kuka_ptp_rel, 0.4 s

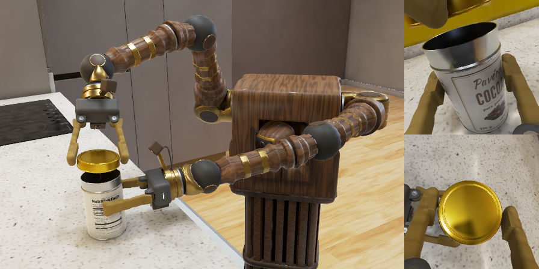R joints 145 -7 -37 80 75 -58 92, 634 -312 165, 67 30 -68, 49 -86 10, 84. L joints 93 -19 76 40 136 -7 -33, 631 -304 75, 57 -82 -4, -82 -57 0, 75. Torso joints 262. Camera 1283 90 467, -90 -26 -34, -27 96 -3

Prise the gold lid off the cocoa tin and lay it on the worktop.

R: PTP_REL {A1 -0.04, A2 -0.11, A3 0.12, A4 0.03, A5 0.06, A6 0.14, A7 0.04}
R: GRIP(69.0)
L: GRIP(59.3)
